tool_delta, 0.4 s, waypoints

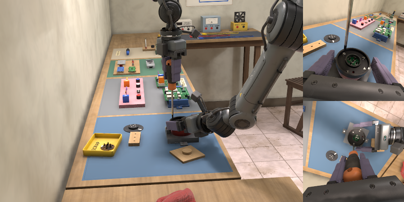R 54 329 1161, 0 100 0, 58 0 -82, 33. L 86 486 1154, -48 31 82, 86 -1 51, 94. Base. Camera 544, -1 33 94, 100 4 0

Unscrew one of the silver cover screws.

R500500500500500500487 L500500500500500500477 B500500500
